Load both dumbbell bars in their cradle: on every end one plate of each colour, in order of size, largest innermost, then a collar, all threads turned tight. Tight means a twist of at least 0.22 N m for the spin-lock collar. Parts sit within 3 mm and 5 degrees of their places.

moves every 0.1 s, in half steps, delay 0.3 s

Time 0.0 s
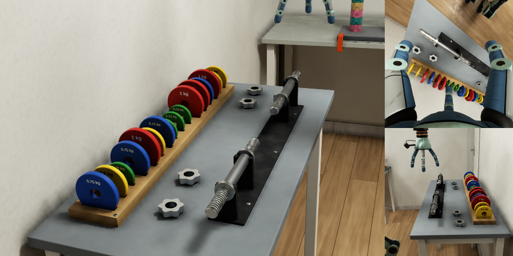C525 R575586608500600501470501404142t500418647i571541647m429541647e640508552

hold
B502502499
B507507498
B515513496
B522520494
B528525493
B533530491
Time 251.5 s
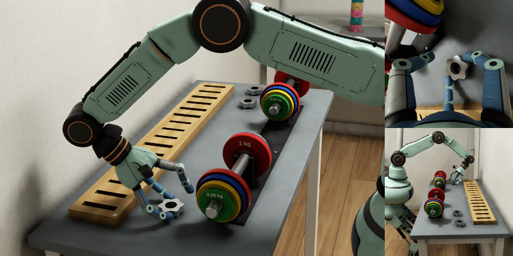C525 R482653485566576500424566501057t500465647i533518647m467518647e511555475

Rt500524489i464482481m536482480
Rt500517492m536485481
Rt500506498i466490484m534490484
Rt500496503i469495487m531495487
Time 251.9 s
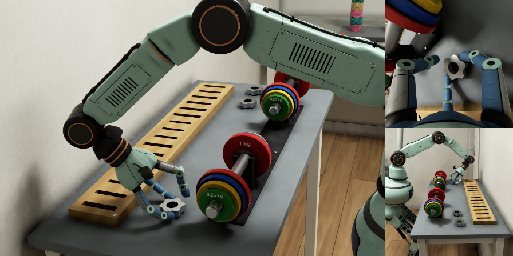C525 R482654485565576500424565501043t500479641i532510645m468511645e511555475

Rt500491505i473498491m526498491
Rt500491504i477501493m523500493
Rt500493504i479502495m521501495
Rt500496502
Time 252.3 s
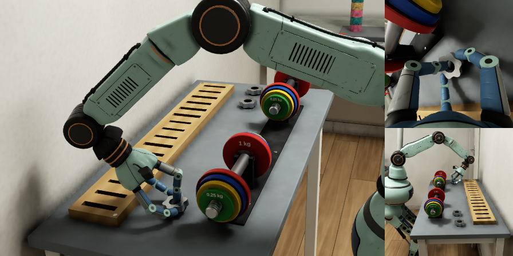C525 R482654485565576500424565501035t500487638i532504644m469505644e511555475

Rt500499500i478499493m522499493
Rt500501499
hold
Rt500502500i476496492m524497492
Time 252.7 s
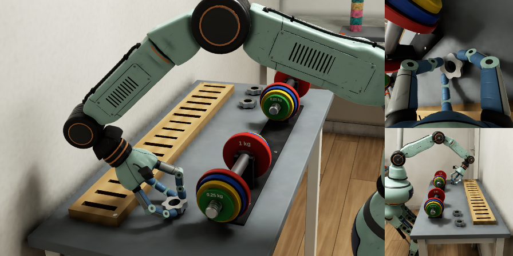C525 R482654485565576500424565501042t500479642i532508645m468508645e511555475

R499490499501500499500t500502499i475496491m525496491
R500472497507504499500m524497491
R499460490517508498500t500499500i476497492m523497492
R499460479530516496500i477497492
R498468466541522497500m523498492
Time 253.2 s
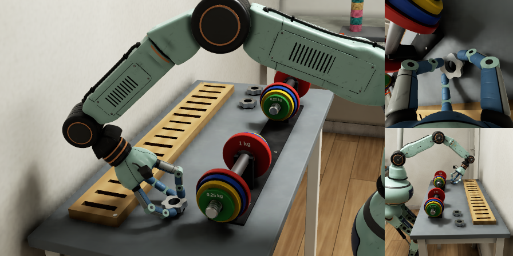C525 R482651484566575501425566503040t500481641i532508645m468508645e511554475

R498472460544522497500
R501474458545522498500i476496492m523497492
R501476455547522500500t500501500m524497492
R501478455545520501500
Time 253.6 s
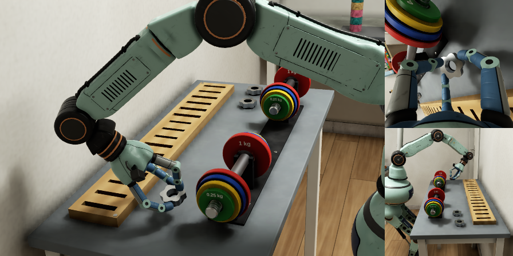C525 R481644478568572511428562532041t500480641i532508645m468508645e512551468

R502480453545520504500
R504482455547520505500i476497492m523497492
R505482453547520505500t500499500i477497492
R505484453547518508500m522497492
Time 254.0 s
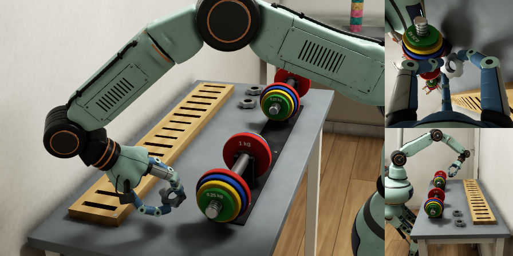C525 R482639469570567525435545562040t500481641i532508645m468508645e512550460

R508486453547518508500
R512486455546518511500
R514488454546516511500t500501500i476496492m523497492
R515490455546514514500i475496491m524497491
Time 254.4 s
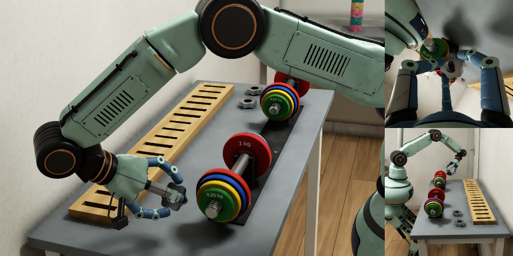C525 R483635459570561537444515581041t500480641i532508645m468508645e512551451

R519492454548514515500
R524494458545514515500m523497492
R529496461546512517500i476497492
R533500465545512518500t500499500
